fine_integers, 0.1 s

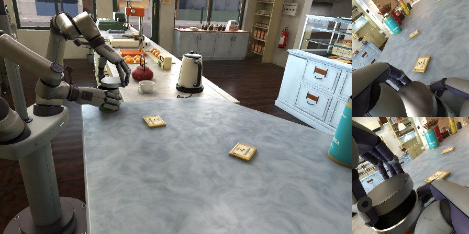R 498 -123 1051, 17 86 -48, 98 -20 -1, 83, tips 17 1 137, 27 101 138, 6 101 138, -16 99 133. L 514 -113 1126, 0 1 -100, -99 13 0, 93, tips 16 1 138, 28 -108 138, 6 -109 138, -17 -105 134. Camera 903 -1116 1473, -10 90 -43, 99 14 6
49785,-12284,105081,-17440,-14235,-10300,8313,1736,132,13687,2703,10077,13824,550,10114,13789,-1614,9936,13340,51434,-11286,112570,-20665,23637,82,9329,1627,129,13789,2775,-10837,13836,550,-10863,13828,-1668,-10541,13390

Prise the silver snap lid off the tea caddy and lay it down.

49890,-12254,105162,-17419,-14243,-10342,8501,1732,42,13687,2702,10267,13823,550,10303,13789,-1614,10181,13341,55830,-9358,112235,-20077,24130,72,7823,1745,-2705,13877,2676,-9006,14059,550,-9964,13842,-1706,-10559,13388
